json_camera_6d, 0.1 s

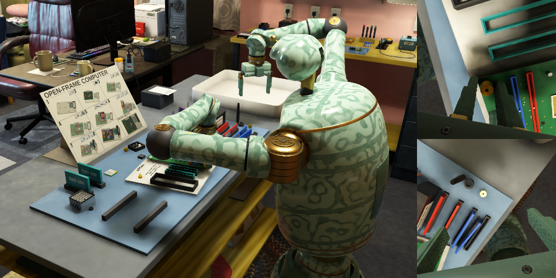R 190 -195 1766, -1 90 43, 96 -11 27, 110. L -9 84 1483, -2 90 44, -68 -33 65, 25. Base. Camera 1595, 2 -90 -44
{"right": {"position": [0.190, -0.195, 1.766], "rotation": [-0.292, -0.420, 0.859, 0.956, -0.114, 0.269], "gripper": 0.110}, "left": {"position": [-0.009, 0.084, 1.483], "rotation": [-0.730, 0.290, -0.619, -0.683, -0.334, 0.649], "gripper": 0.025}, "base": [0.000, 0.000, 0.000]}

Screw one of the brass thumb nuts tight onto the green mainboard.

{"right": {"position": [0.190, -0.195, 1.766], "rotation": [-0.292, -0.420, 0.859, 0.956, -0.114, 0.269], "gripper": 0.110}, "left": {"position": [-0.009, 0.085, 1.484], "rotation": [-0.735, 0.287, -0.614, -0.678, -0.337, 0.653], "gripper": 0.011}, "base": [0.000, 0.000, 0.000]}
